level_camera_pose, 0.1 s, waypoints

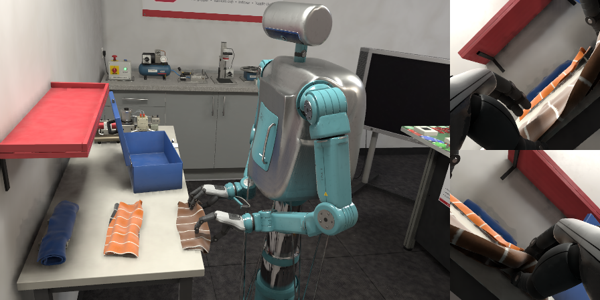R -69 751 1277, -70 70 -17, -67 -72 -18, 1, tips 16 40 123, 21 56 125, 4 57 125. L -21 757 1114, -71 69 -9, 69 72 9, 51, tips 15 -14 125, 21 -80 126, 4 -79 125. Base. Camera 768, 2 37 93, 100 -6 0
R483688569430570483433428482001t500500500i500500500m500500500 L495689529429569491569572509051t500500500i500500500m500500500 B500500500

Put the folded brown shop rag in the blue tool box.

R483688569431570482433428482000t501513495i499490496m500496498 L495692528429570491569572509051t500499500i500499500
